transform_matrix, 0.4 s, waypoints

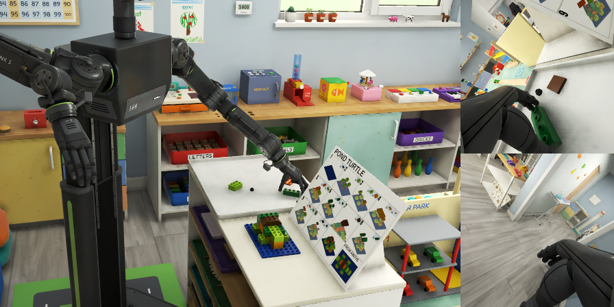R 277 -441 421, -1 0 -100, 92 -39 -1, 81, tips 13 -10 103, 18 89 104, 3 90 105, -11 90 102, -24 88 86. L 454 465 22, -2 14 -99, -98 -20 0, 77, tips 13 6 105, 20 -84 105, 5 -84 105, -8 -33 55, -18 -33 50. Base. Camera 1008 -1177 910, -41 82 -40, 88 47 5
right matrix: 0.389 0.921 -0.006 0.277 0.921 -0.389 -0.001 -0.441 -0.003 -0.005 -1.000 0.421; gripper: 0.081; thumb: 0.013 -0.010 0.103; index: 0.018 0.089 0.104; middle: 0.003 0.090 0.105; ring: -0.011 0.090 0.102; little: -0.024 0.088 0.086
left matrix: 0.199 -0.980 -0.025 0.454 -0.970 -0.201 0.137 0.465 -0.139 -0.003 -0.990 0.022; gripper: 0.077; thumb: 0.013 0.006 0.105; index: 0.020 -0.084 0.105; middle: 0.005 -0.084 0.105; ring: -0.008 -0.033 0.055; little: -0.018 -0.033 0.050
base: 0.000 0.000 0.000

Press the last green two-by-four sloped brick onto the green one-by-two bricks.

right matrix: 0.389 0.921 -0.006 0.277 0.921 -0.389 0.000 -0.441 -0.002 -0.006 -1.000 0.421
left matrix: 0.200 -0.980 -0.024 0.453 -0.970 -0.201 0.137 0.465 -0.139 -0.004 -0.990 0.022; gripper: 0.058; thumb: 0.013 -0.008 0.106; index: 0.020 -0.075 0.106; middle: 0.005 -0.077 0.105; ring: -0.008 -0.033 0.054; little: -0.018 -0.033 0.049
